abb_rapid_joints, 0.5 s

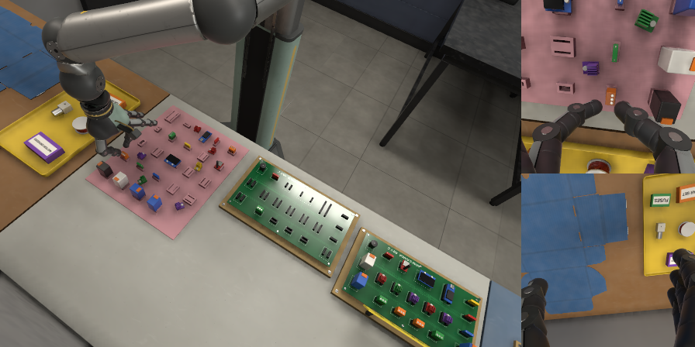R joints -33 137 23 90 -69 38 31, 536 -449 333, 0 0 -100, 0 100 0, 126, tips 0 -75 145, 23 74 147, 0 74 147, -23 74 147. L joints 87 -1 -112 64 -71 11 -21, 553 -16 54, -9 0 -100, 100 5 -9, 12, tips 0 16 144, 23 -103 129, 0 -14 147, -23 -102 129. Torso joints 776. Base. Camera 795 484 728, -51 -21 -84, -56 82 13
T_ROB_R: MoveAbsJ [-33.1,137.0,22.8,90.2,-68.9,37.6,30.6], vmax, fine, tool0;
T_ROB_R: g_MoveTo 126.1;
T_ROB_R: Set_thumb [0.0,-75.3,145.1];
T_ROB_R: Set_index [23.0,73.6,146.7];
T_ROB_R: Set_middle [0.0,73.6,146.7];
T_ROB_R: Set_ring [-23.0,73.6,146.7];
T_ROB_L: MoveAbsJ [87.5,-0.5,-111.6,64.2,-71.1,11.2,-20.9], vmax, fine, tool0;
T_ROB_L: g_MoveTo 11.7;
T_ROB_L: Set_thumb [0.0,15.6,144.5];
T_ROB_L: Set_index [23.0,-102.6,129.2];
T_ROB_L: Set_middle [0.0,-13.8,146.6];
T_ROB_L: Set_ring [-23.0,-102.3,129.3];
Set_torso [776.4];
Set_base [0.0,0.0,0.0];

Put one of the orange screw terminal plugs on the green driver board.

T_ROB_R: MoveAbsJ [-33.1,136.9,22.7,90.1,-68.9,37.7,30.5], vmax, fine, tool0;
T_ROB_L: MoveAbsJ [87.2,-0.3,-111.8,64.4,-70.8,10.6,-20.8], vmax, fine, tool0;
T_ROB_L: g_MoveTo 12.1;
T_ROB_L: Set_thumb [0.0,15.4,144.7];
T_ROB_L: Set_index [23.0,-102.9,129.0];
T_ROB_L: Set_middle [0.0,-13.6,146.3];
T_ROB_L: Set_ring [-23.0,-102.0,129.6];
Set_base [0.0,-0.1,0.0];
